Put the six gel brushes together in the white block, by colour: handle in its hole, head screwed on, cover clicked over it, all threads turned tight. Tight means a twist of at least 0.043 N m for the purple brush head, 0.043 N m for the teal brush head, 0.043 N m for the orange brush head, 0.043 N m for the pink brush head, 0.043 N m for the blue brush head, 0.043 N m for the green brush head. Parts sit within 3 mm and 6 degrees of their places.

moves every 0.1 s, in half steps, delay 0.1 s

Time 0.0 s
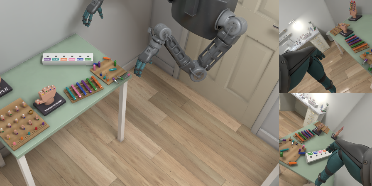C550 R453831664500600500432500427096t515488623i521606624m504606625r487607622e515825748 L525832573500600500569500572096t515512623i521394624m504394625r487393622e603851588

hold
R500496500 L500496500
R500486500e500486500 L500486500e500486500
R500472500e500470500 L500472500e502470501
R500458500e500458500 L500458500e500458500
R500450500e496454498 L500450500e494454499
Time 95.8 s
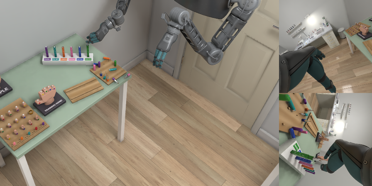C550 R444848641411545504495497400011t515529624i515565625m506544574r490540566e515789742 L544798558500600500553500585096t515512623i521394624m504394625r487393622e617817589

hold
R501498498500502500500
R514496484500506496500
R531494465499510493500
R550492446499516488500
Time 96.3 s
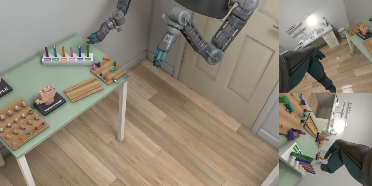C550 R446848639412547506492497400011t515529624i515565625m506544574r490540566e514789741 L544798558500600500553500585096t515512623i521394624m504394625r487393622e617817589

R565494430499522487500e488560447
R574500421498526484500e504582427
R576508416497526486500e523596414
R578516416496524485500
R577524418496524485500
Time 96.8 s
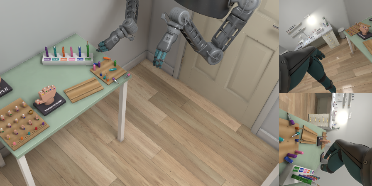C550 R464848621421558522471498404011t515529624i515565625m506544574r490540566e514806726 L544798558500600500553500585096t515512623i521394624m504394625r487393622e617817589

R574534421496524485500
R571544424494522484500
R563558431495520487500
R557572440496518489500
R544580454495514491500
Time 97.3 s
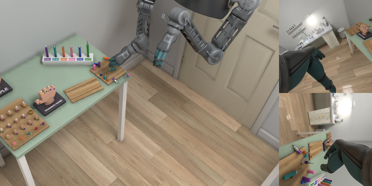C550 R482860602435568534453499412011t515529624i515565625m506544574r490540566e529825700 L544798558500600500553500585096t515512623i521394624m504394625r487393622e617817589

R532582466496510494500e525514454
R517568481497506497500e511508470
R508548491499504497500
R503526497
hold
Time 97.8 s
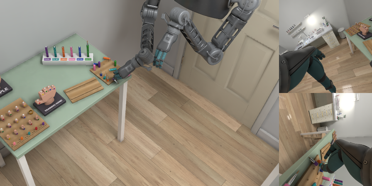C550 R489877596441571538446499416011t515529624i515565625m506544574r490540566e536829689 L544798558500600500553500585096t515512623i521394624m504394625r487393622e617817589

hold
hold
hold
R491512505501498503500
R484524511502496505500
R483530514502496505500
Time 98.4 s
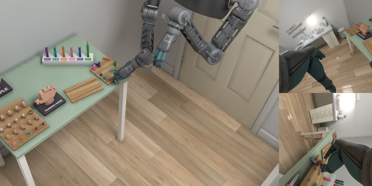C550 R488878596440571537446499416011t515529624i515565625m506544574r490540566e536829689 L544798558500600500553500585096t515512623i521394624m504394625r487393622e617817589

R486528511501496503500
R490526507501498503500
R497522503
R501516498
R501512498
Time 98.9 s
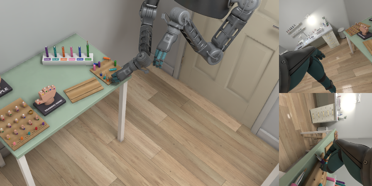C550 R485885599437568537448499414011t515529624i515565625m506544574r490540566e534828690 L544798558500600500553500585096t515512623i521394624m504394625r487393622e617817589

hold
hold
hold
Rt500504500i500496500
hold
Rt500504500
